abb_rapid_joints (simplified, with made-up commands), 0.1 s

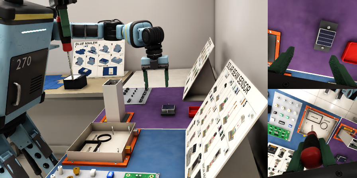R joints 132 50 -78 115 -64 108 -145, 384 -228 401, 2 1 -100, -57 82 0, 29. L joints 104 20 -89 69 84 -87 -41, 593 130 136, 1 1 -100, 100 0 1, 75. Torso joints 460. Base. Camera 723 -927 428, -21 94 -28, 98 19 -9
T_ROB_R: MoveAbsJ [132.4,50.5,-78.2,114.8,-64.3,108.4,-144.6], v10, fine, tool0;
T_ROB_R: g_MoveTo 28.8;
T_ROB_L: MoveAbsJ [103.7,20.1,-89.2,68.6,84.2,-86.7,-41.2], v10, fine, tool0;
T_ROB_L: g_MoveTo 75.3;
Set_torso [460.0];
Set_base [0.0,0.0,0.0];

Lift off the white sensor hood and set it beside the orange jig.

T_ROB_R: MoveAbsJ [132.5,50.4,-78.2,114.8,-64.3,108.4,-144.6], v10, fine, tool0;
T_ROB_R: g_MoveTo 0.3;
T_ROB_L: MoveAbsJ [106.7,23.0,-89.0,80.4,86.8,-89.6,-32.4], v500, fine, tool0;
